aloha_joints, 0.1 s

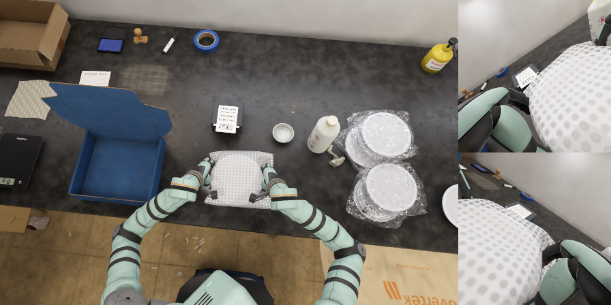R joints 52 36 -33 119 72 -114 103, 510 -78 130, 0 26 -97, 100 -1 0, 64, tips 6 0 104, 14 79 105, 3 75 105. L joints 46 28 -23 120 70 -122 97, 508 91 132, 1 -26 -96, -100 0 -1, 71, tips 12 3 104, 17 -81 105, 3 -80 105. Torso joints 211. Base. Camera 190 -7 1185, 36 4 -93, 11 -99 0
[0.804, 0.484, -0.398, 2.088, 1.230, -2.124, 1.685, 0.88, 0.012, 0.003, 0.104, 0.017, -0.081, 0.105, 0.003, -0.080, 0.105, 0.913, 0.620, -0.571, 2.070, 1.249, -1.991, 1.804, 0.79, 0.006, 0.000, 0.104, 0.014, 0.079, 0.105, 0.003, 0.075, 0.105, 0.211, 0.000, 0.000, 0.000]

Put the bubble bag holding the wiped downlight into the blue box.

[0.811, 0.478, -0.404, 2.087, 1.232, -2.130, 1.696, 0.69, 0.021, -0.001, 0.105, 0.020, -0.079, 0.106, 0.003, -0.080, 0.105, 0.918, 0.614, -0.578, 2.069, 1.250, -1.994, 1.807, 0.60, 0.013, 0.003, 0.104, 0.018, 0.076, 0.105, 0.003, 0.074, 0.105, 0.211, 0.000, 0.007, 0.000]
